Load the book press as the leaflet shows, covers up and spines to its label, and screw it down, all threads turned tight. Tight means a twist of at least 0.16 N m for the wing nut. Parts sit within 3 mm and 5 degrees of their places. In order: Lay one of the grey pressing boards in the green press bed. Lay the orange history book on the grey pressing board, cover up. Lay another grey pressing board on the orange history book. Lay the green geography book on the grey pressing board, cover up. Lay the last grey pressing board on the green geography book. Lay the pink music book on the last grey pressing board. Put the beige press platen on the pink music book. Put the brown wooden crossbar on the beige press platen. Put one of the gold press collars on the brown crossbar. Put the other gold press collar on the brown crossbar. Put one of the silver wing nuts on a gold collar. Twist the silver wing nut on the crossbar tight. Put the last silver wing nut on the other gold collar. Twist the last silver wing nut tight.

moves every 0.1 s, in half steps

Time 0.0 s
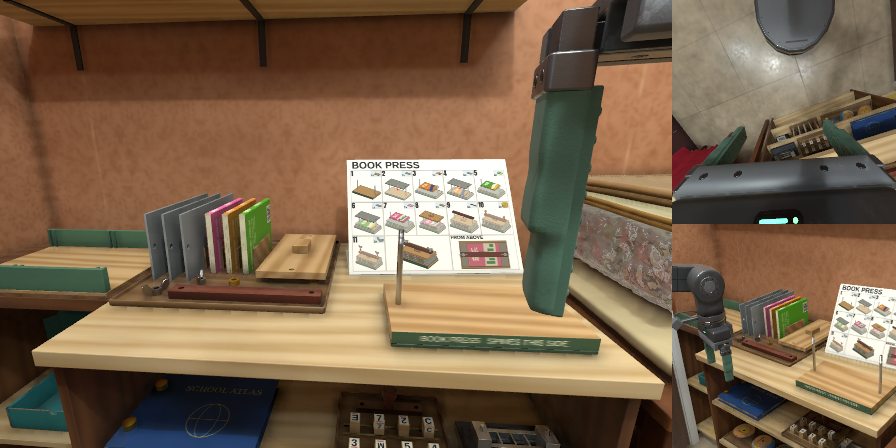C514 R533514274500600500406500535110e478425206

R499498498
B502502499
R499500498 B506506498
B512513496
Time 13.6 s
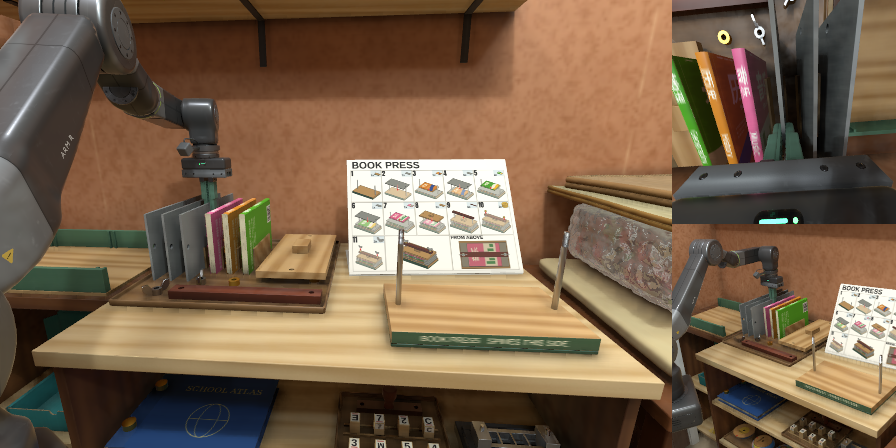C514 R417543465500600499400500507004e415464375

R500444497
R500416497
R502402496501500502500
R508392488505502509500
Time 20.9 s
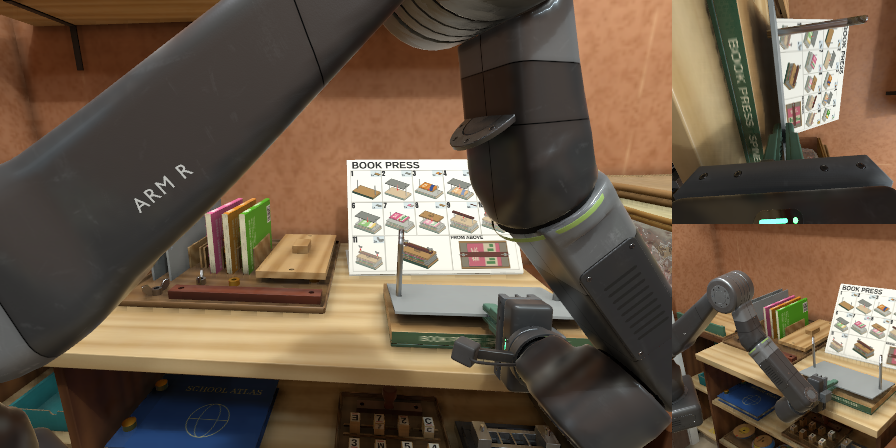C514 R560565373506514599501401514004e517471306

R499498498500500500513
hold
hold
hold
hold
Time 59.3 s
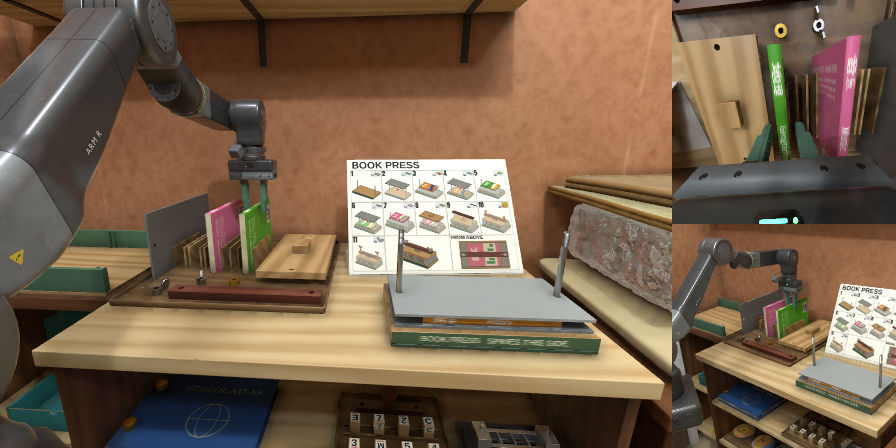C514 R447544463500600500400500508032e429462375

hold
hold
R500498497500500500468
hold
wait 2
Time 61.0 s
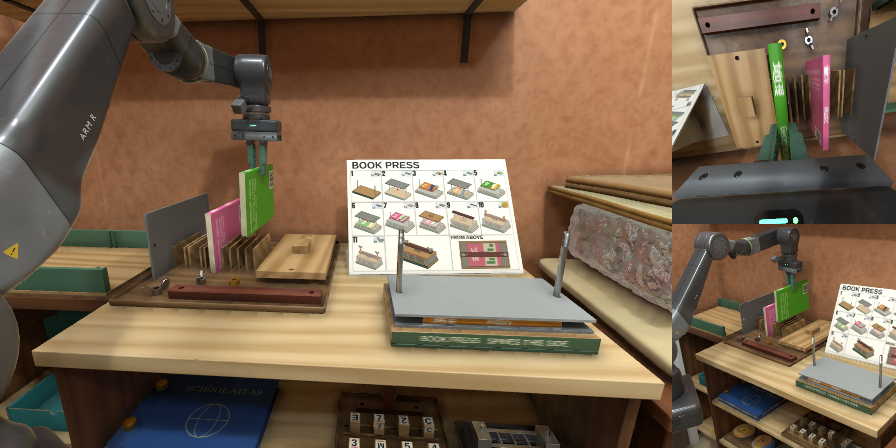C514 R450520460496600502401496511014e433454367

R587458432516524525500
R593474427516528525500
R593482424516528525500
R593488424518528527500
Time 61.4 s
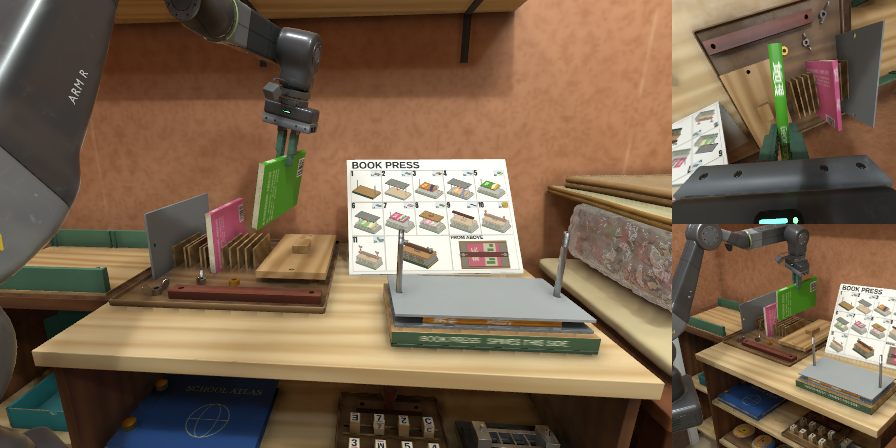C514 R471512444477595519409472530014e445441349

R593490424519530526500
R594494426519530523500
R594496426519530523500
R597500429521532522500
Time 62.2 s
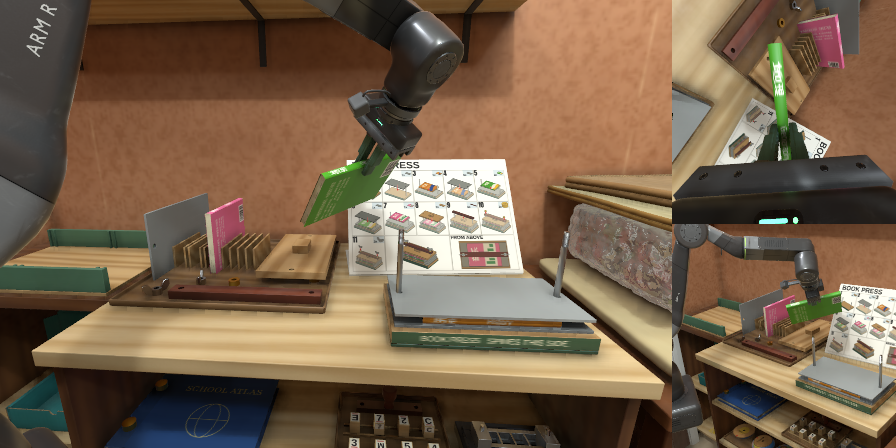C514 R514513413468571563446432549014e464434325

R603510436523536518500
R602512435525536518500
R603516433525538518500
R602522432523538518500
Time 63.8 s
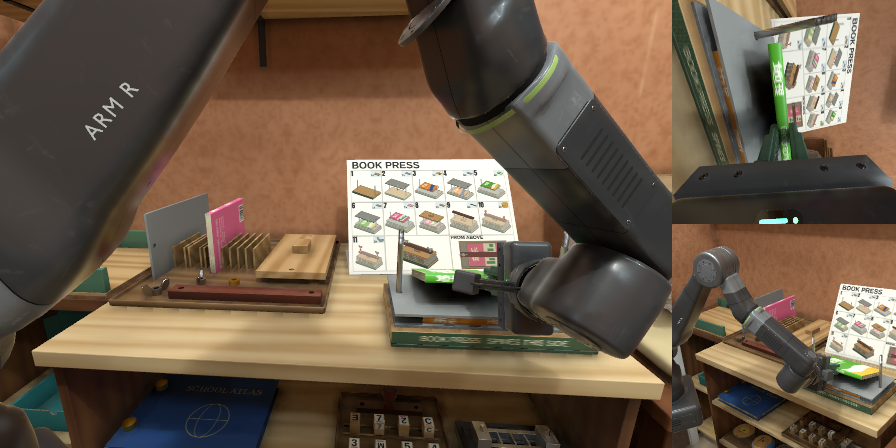C514 R560552375506532595502405532014e504455308

hold
R497496500503500500500
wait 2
R497496500
hold
R494496502
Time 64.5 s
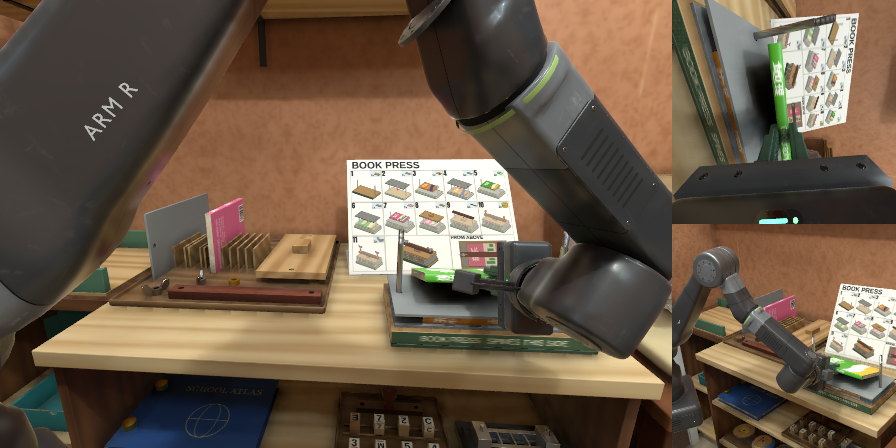C514 R560552375506531595502405531014e504455308

hold
hold
hold
R499500498
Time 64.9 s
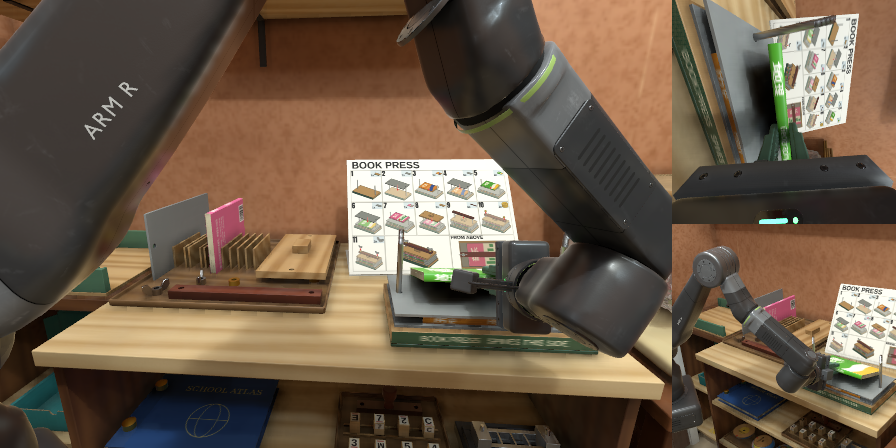C514 R559552375506531595502405531014e504455309

R499504498504500499500
hold
R497500500
hold
hold
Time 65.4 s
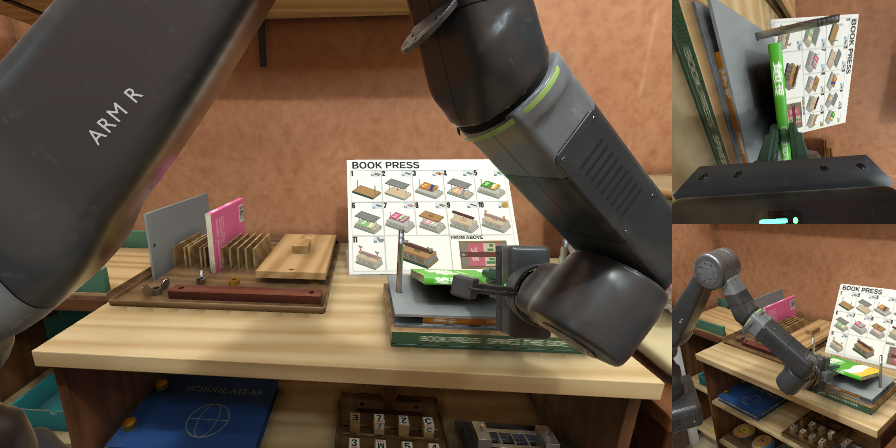C514 R559553375506530595502405530014e505456308

R497496500499500498522
hold
hold
hold
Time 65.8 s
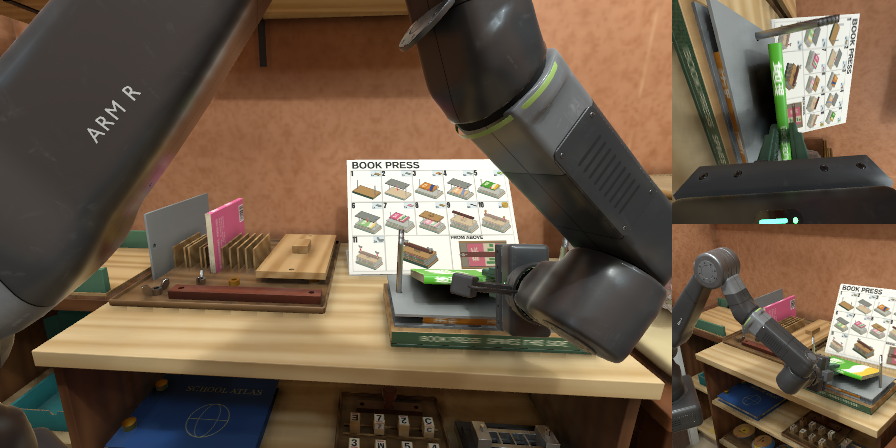C514 R559553375506531595502405531014e505456309

hold
hold
hold
hold
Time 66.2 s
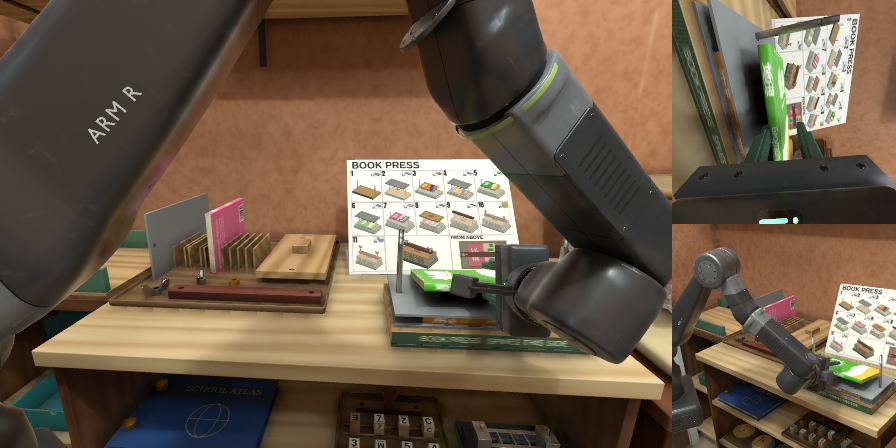C514 R559553375506531595502405531036e505456309

R499500498
R497504497494500500500
R498510494487500500500
R496512493484500500500
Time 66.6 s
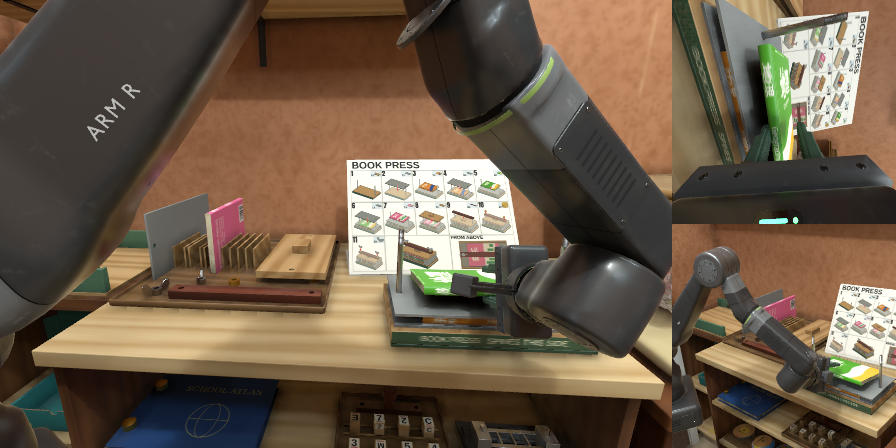C514 R559555375506536593502407536036e504455309

R496512493486500502500
R496512493486500502500
R498512491484500500500
R498506486
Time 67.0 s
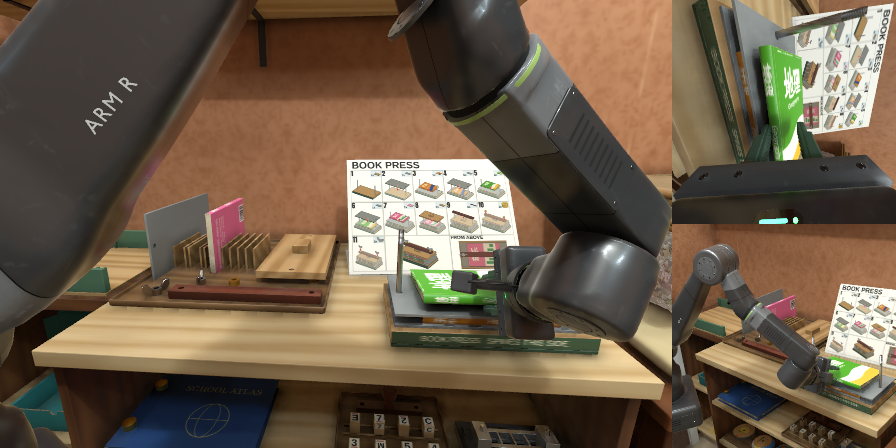C514 R559558373505546589503411546036e502454310

R498502479
R498500476
R496498480
R495498488
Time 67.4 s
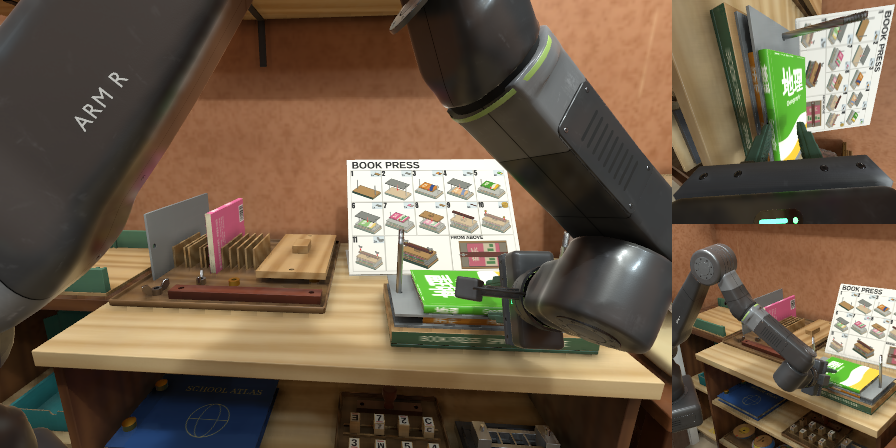C514 R559558368506546589503411546036e502453308

hold
R498498507
R499498511
R498498510
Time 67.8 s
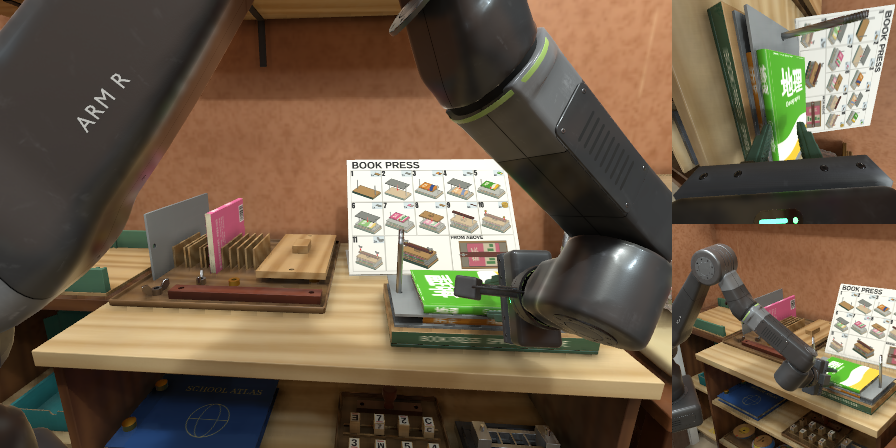C514 R559558370505546589503411546036e502453309

R498498507
hold
R498498501
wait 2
R496488480
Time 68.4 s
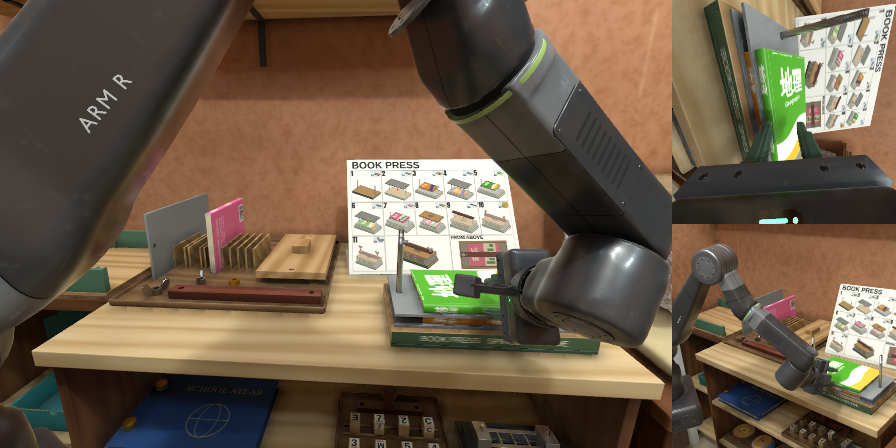C514 R559558371505546588503411546036e502453309

R492474462499498498500
R479456476495490497500
R465442508489480493500
R452438548485472489500
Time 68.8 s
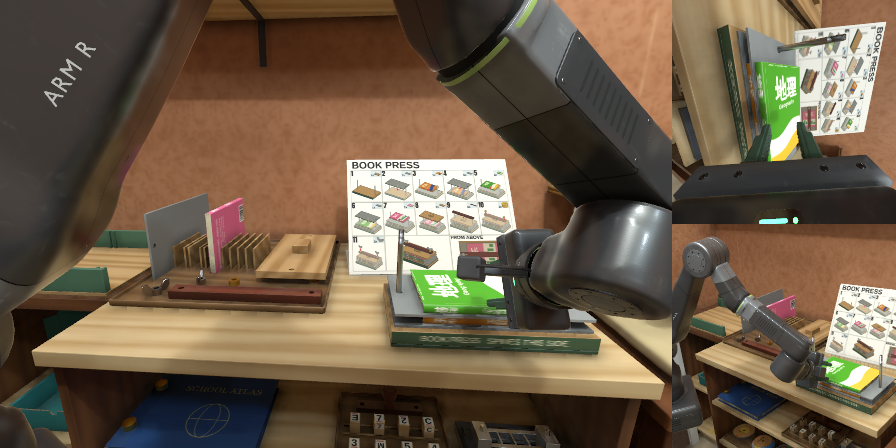C514 R555550367500550587497413550036e496447307

R444440576484468487500
R441446592483468489500
R440452593483470489500
R438456591484472487500
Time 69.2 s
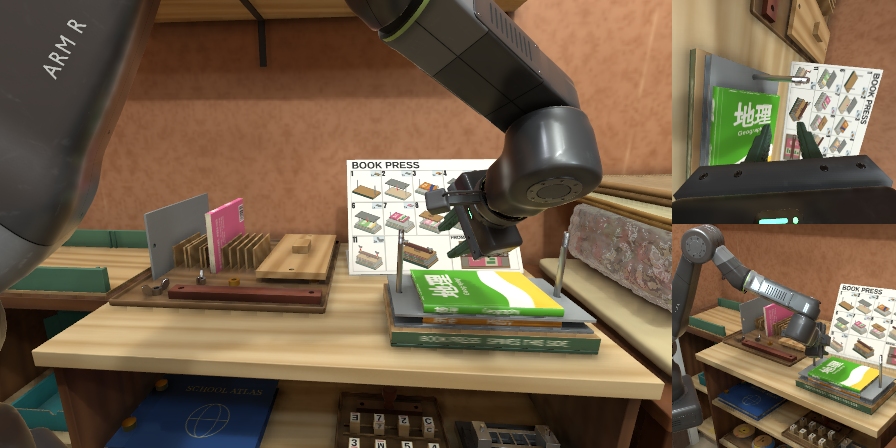C514 R543538386485561578477422558036e483441317

R433458588486472486500
R425462585485472489500
R417464581485472489500
R411470575485474489500
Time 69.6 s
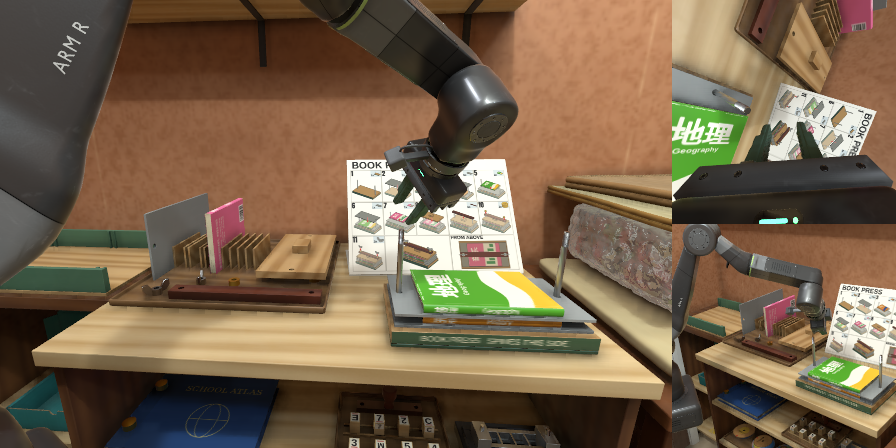C514 R528530405476572565457432559036e473438326

R406474569484474490500
R402476564484474490500
R399476560487476490500
R396478557487476490500
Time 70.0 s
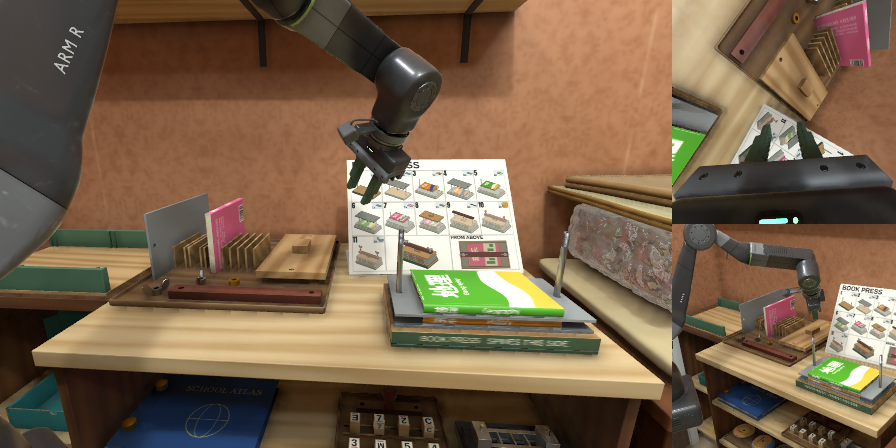C514 R507525420471581551441443557036e462436333

R397478555485476489500
R396478554485476489500
R395480552487478490500
R394480548487478490500
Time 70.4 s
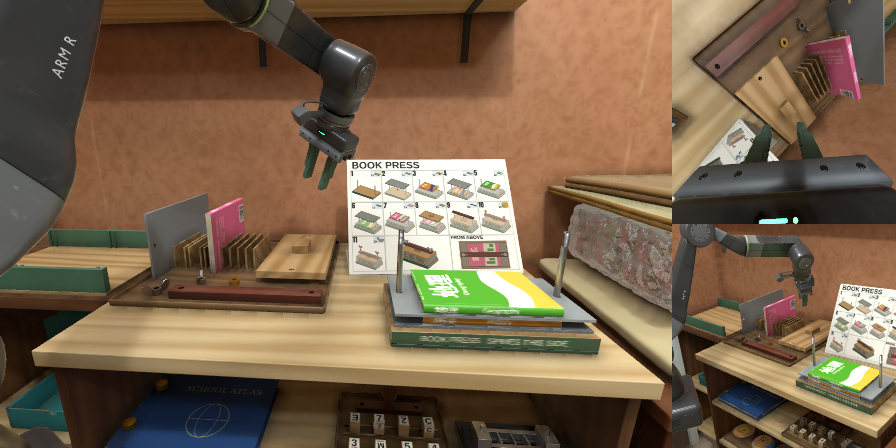C514 R484521432470588536427454551036e451436339

R394480548488478489500
R394480548488478489500
R394482545487478488500
R393482544488478486500
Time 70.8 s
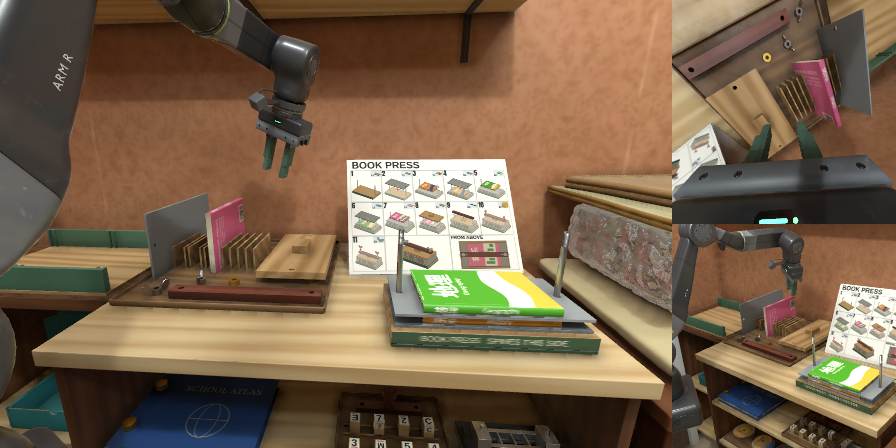C514 R461517443473594522416466542036e441439347

R393482544490480488500
R394480542491480486500
R395482539491480486500
R393482538491480486500
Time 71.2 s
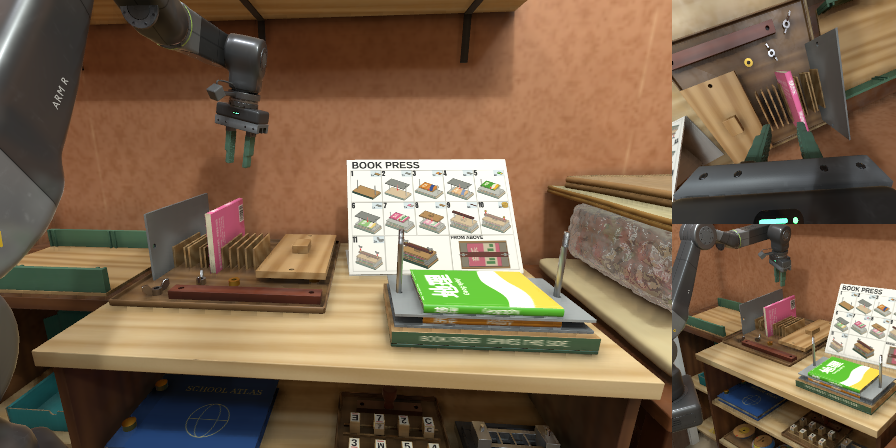C514 R438513453481598510407479531036e430444357

R393482538491480486500
R392484536493482485500
R392484534494482484500
R398486528496482485500
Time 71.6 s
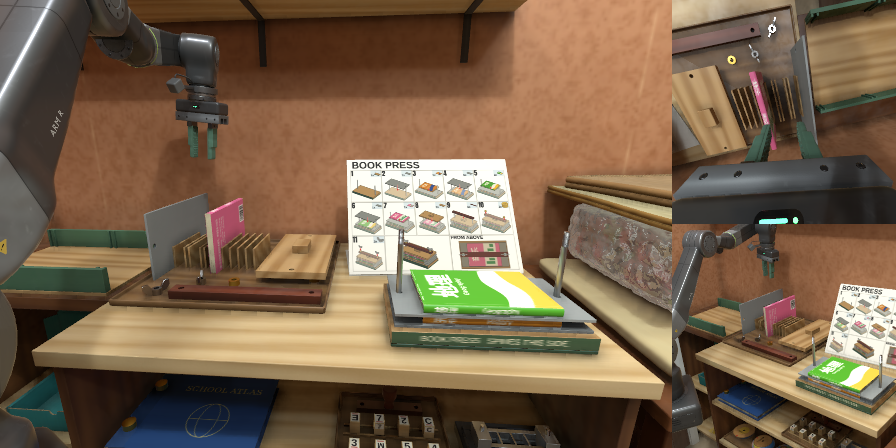C514 R414509462492600502402492518036e416455368

R407488523497484487500
R429490515499488490500
R451494507500492494500
R479496502
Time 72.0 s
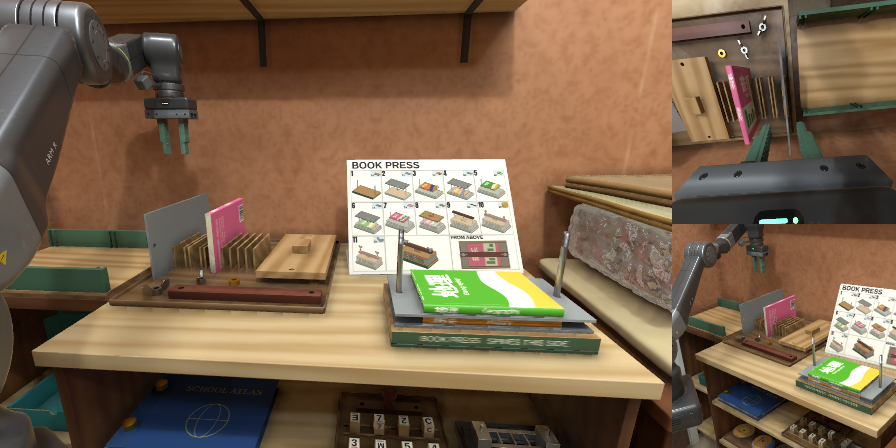C514 R397508467500600500400500508036e405468376

R494498500500498500500
hold
hold
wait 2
R502498496
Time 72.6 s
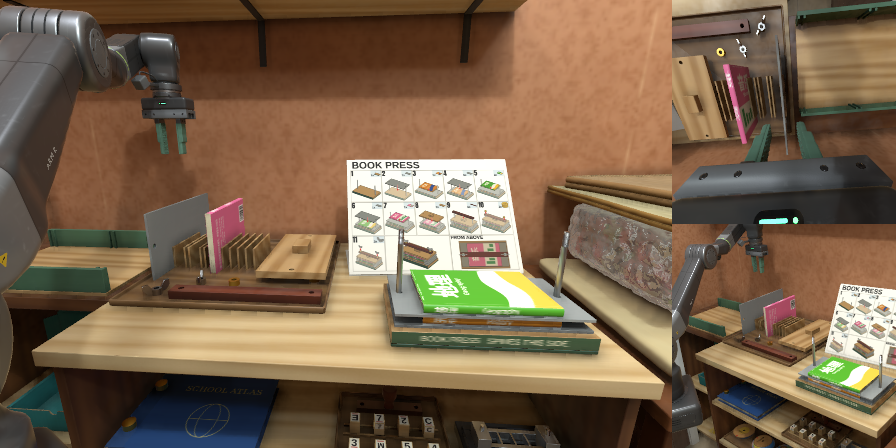C514 R397508467500600500400500507036e405469377

R503498495
R503498495
hold
hold
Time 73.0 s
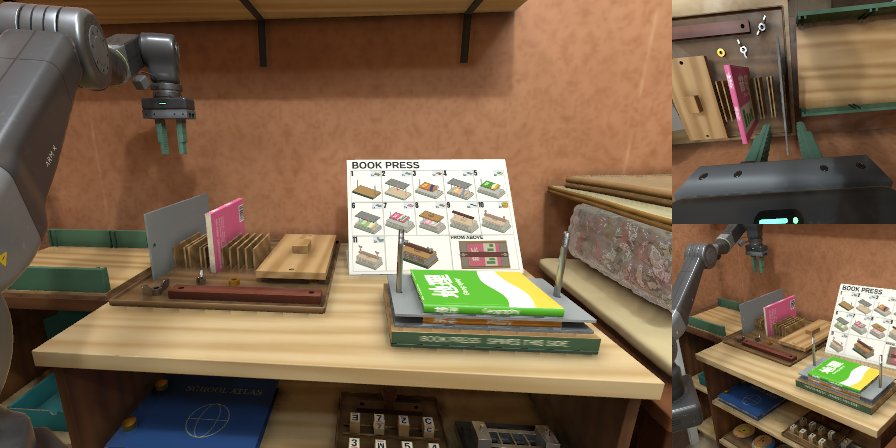C514 R397508467500600500400500507036e405468376

R503520497500500500488
R503546497
R502568496
R500582497
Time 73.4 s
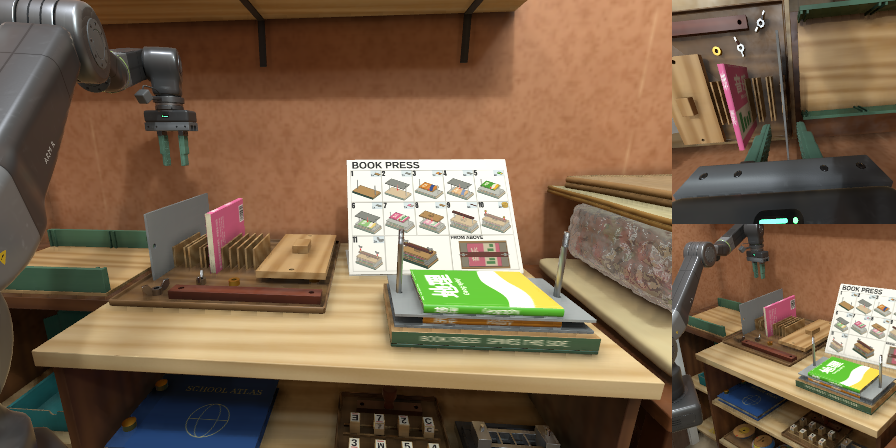C514 R397517467500600500400500508036e405466375

R500588497
R502586499
R502574496
R502560496
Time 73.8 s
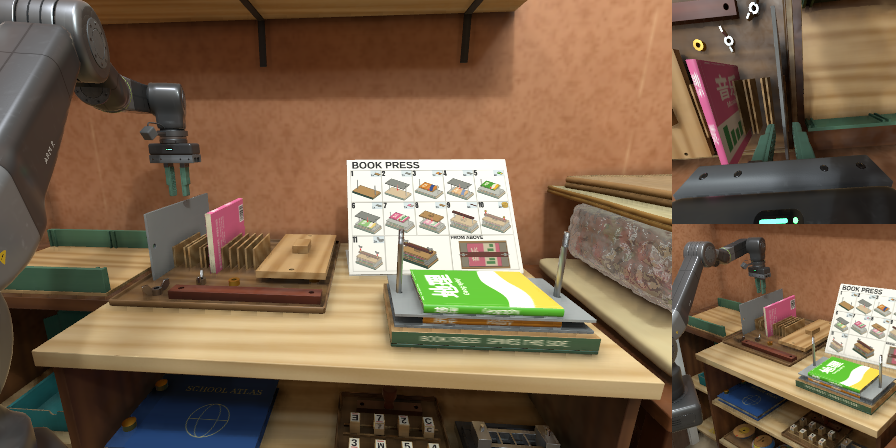C514 R397536467500600500400500508024e405466375

R500540497
R500526497
R500512497
hold
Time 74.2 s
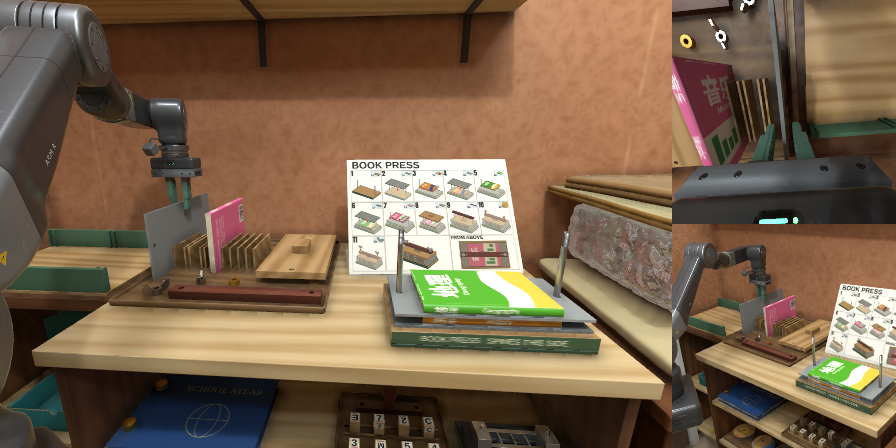C514 R397543467500600500400500508024e405467376

hold
hold
R500496497500500500476
hold
hold
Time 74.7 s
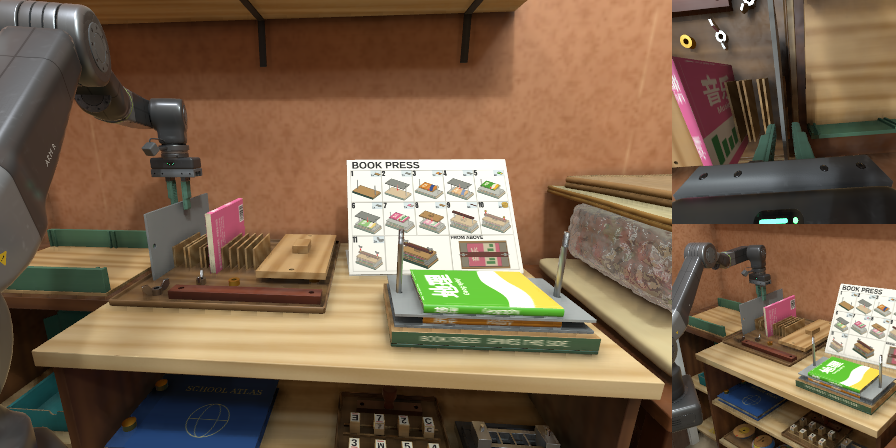C514 R397543467500600500400500508011e405467376

hold
hold
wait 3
R502474499
R502444499
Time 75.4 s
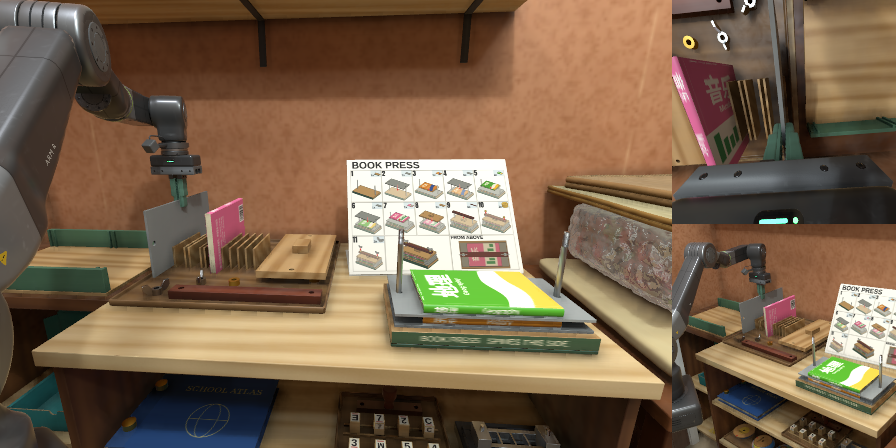C514 R397540467500600499400500508004e405467376

R500416497
R503402495
R519398489502504506500
R541404481505508512500
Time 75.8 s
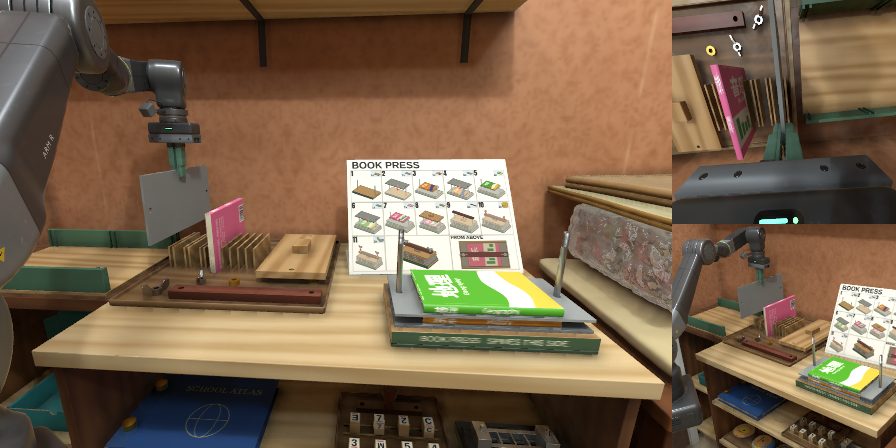C514 R400519466497600501400497510004e407463373

R568416469508512519500
R583432459511514525500
R592446454512518527500
R594456450512520527500
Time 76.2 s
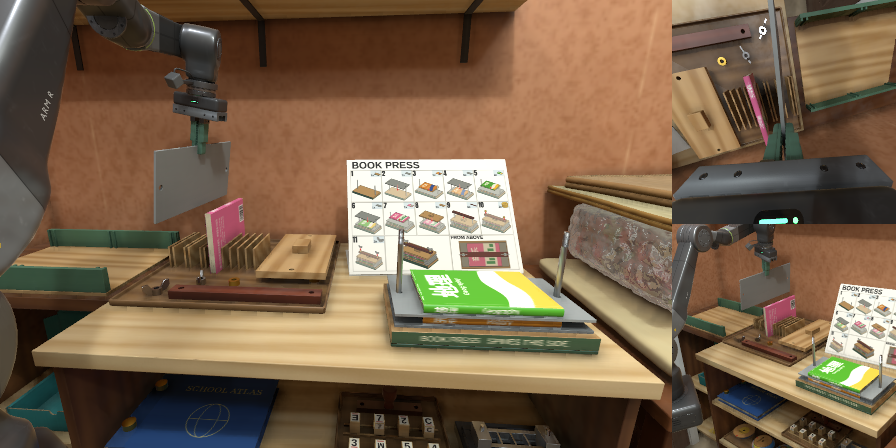C514 R418506457479597510405478520004e421447360

R597466447515520527500
R600472444515520527500
R603480445516520525500
R601488446517520523500
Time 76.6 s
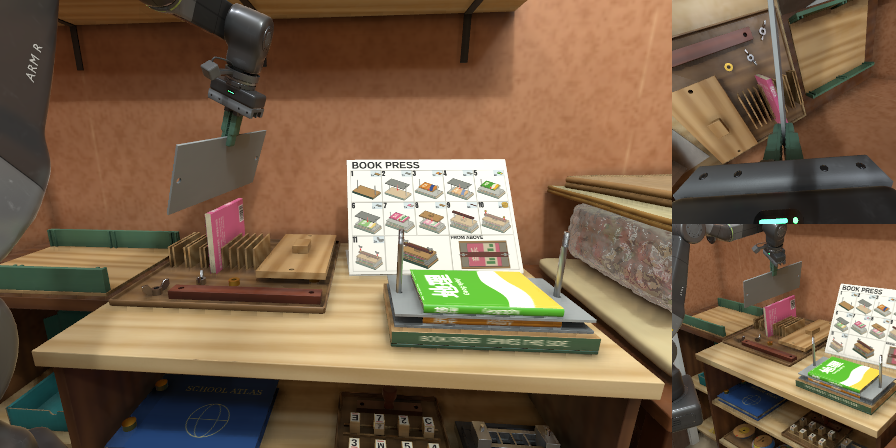C514 R440501445463589527415456530004e434435343

R601494443517522523500
R601498443518522521500
R603502442517522520500
R603506442517522520500
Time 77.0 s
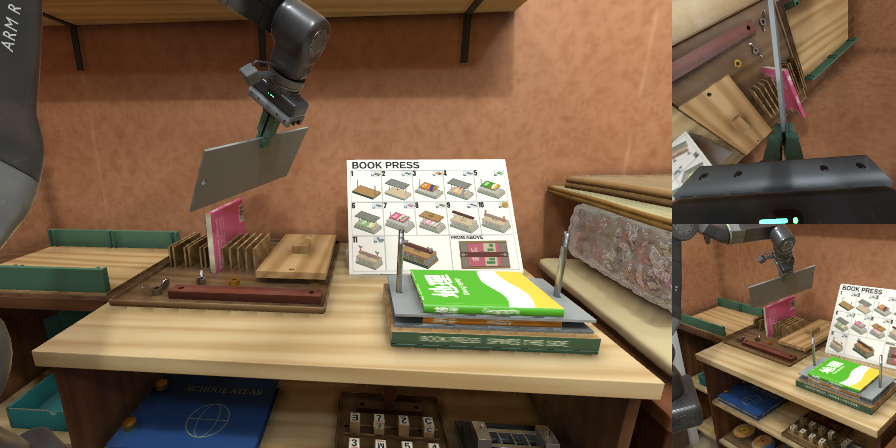C514 R462502433456578545430439536004e442430329

R601508443518524519500
R600510442520524517500
R600510439520524517500
R601510440520526517500
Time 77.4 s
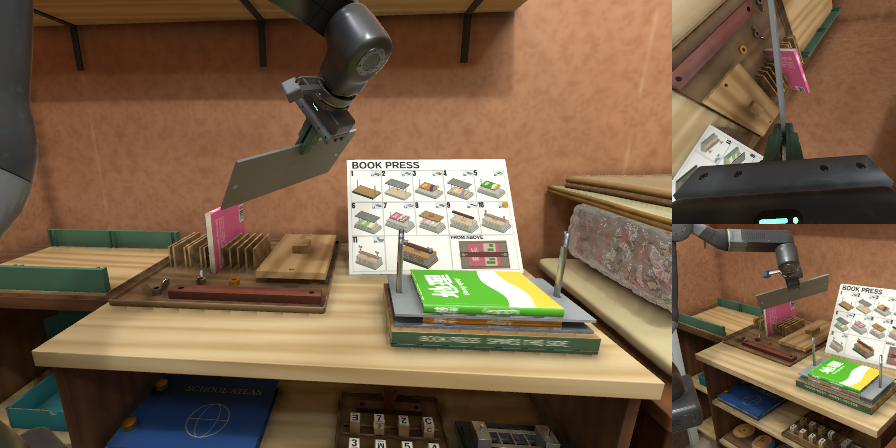C514 R484504420456563564446425537004e449428321

R600512439519526516500
R600514439519526516500
R600516439520526517500
R600516439523526518500
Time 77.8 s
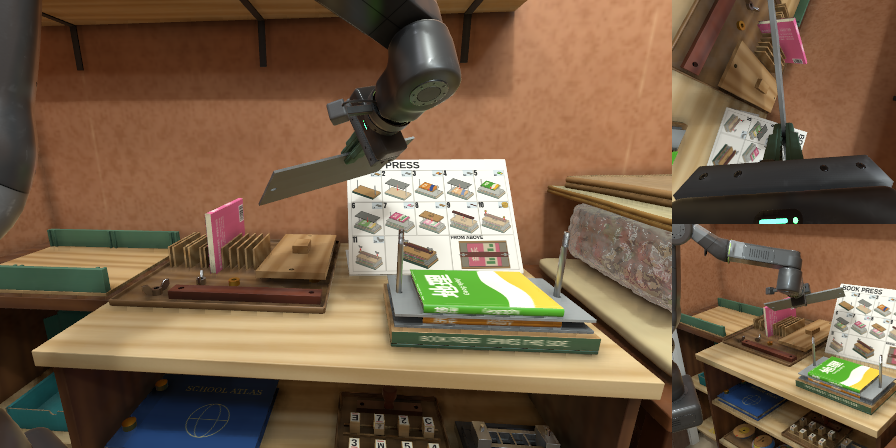C514 R507508407464547581463413534004e459429316

R599516437523526518500
R599516437523528515500
R599520437523528515500
R598522436524528516500
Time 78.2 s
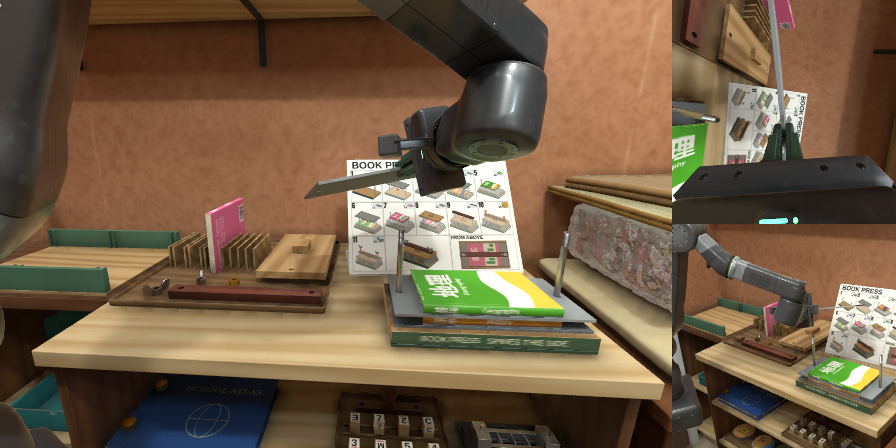C514 R529512393478528594480405524004e472434312

R598526436524528516500
R598530436523528515500
R592538438524526513500
R586548440524526513500
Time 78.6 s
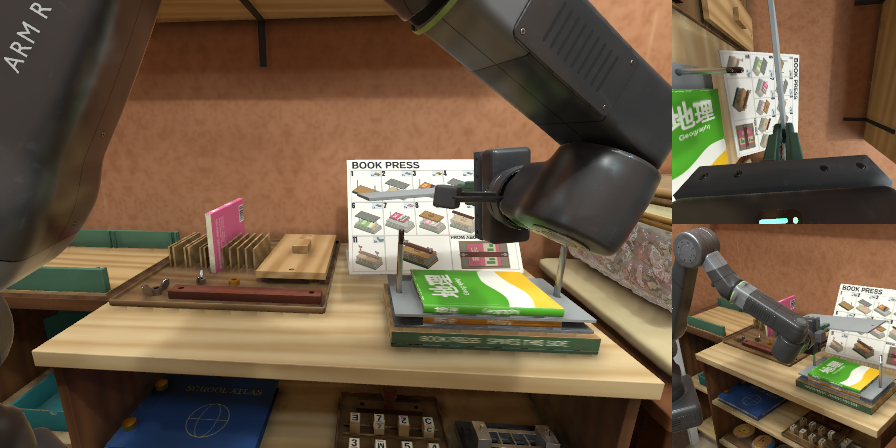C514 R550520379496508600495400508004e489442306

R568554450519522510500
R548556464512516508500
R523548483507508505500
R505536496
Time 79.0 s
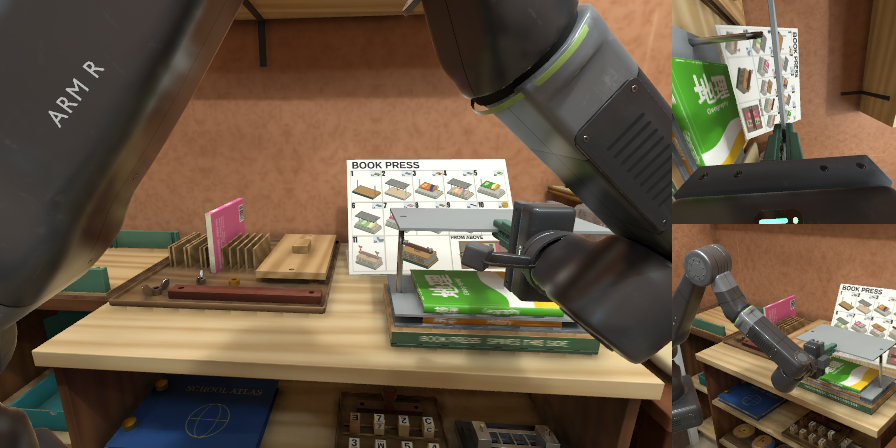C514 R560532372506501600500400500004e503452303

R497518500502500499500
hold
hold
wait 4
R493496501
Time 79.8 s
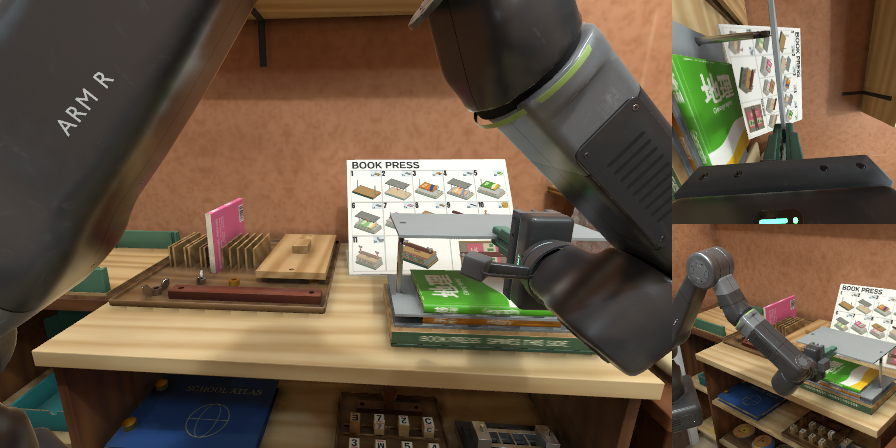C514 R560533372506500600500400500004e504454303

hold
hold
hold
R498502501503500500500
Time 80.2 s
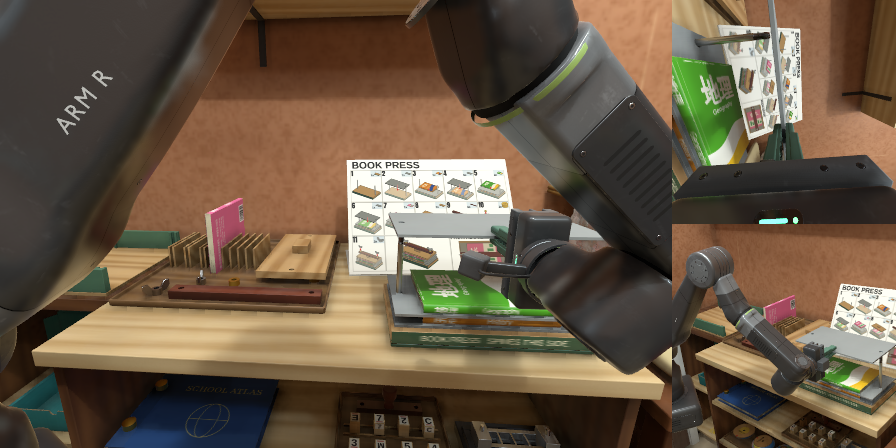C514 R559533372506500600500400500004e504454303

R498506501
R500508500
R499506498
R496506498
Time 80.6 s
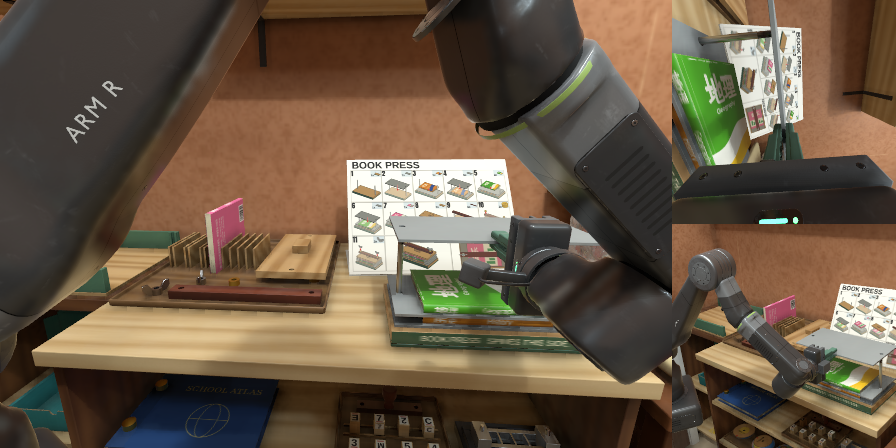C514 R559535372506500600500400500004e506455303

R496506498
R497506500
hold
R497500500
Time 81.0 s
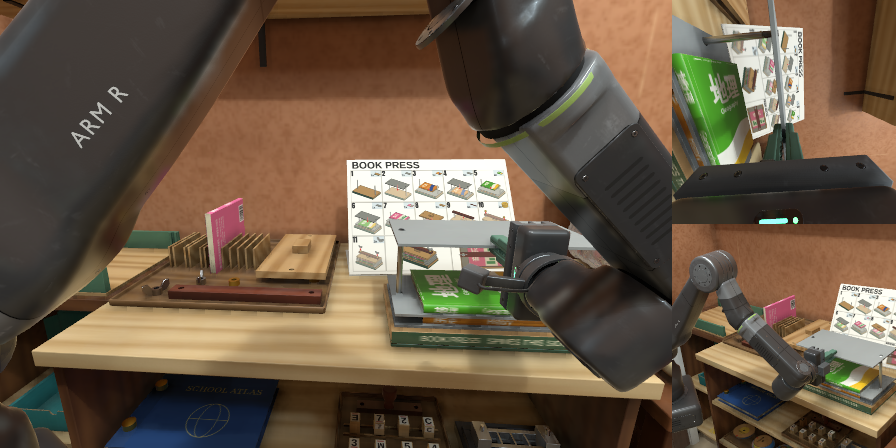C514 R559537372506500600500400500004e506456303

R497498500
hold
hold
R500500500495500504500
R501508502489500509500
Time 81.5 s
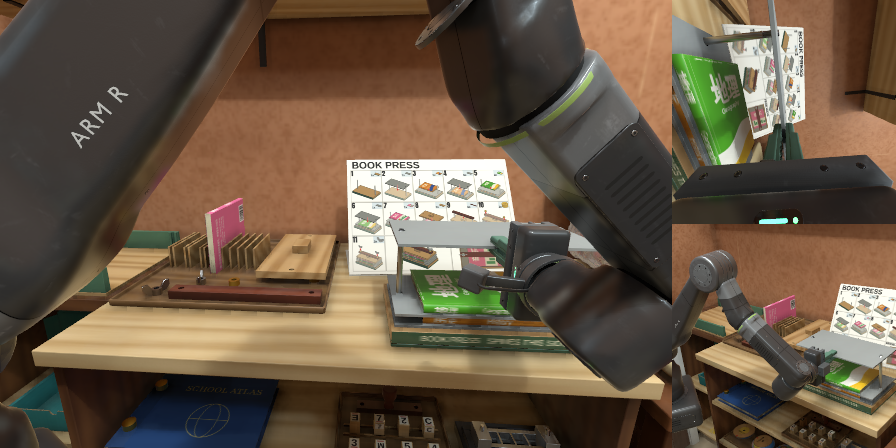C514 R560537372506501600501400501004e506456303

R500530503488500508500
R501552502490500501500
R501568502490500495500
R500570500491500492500
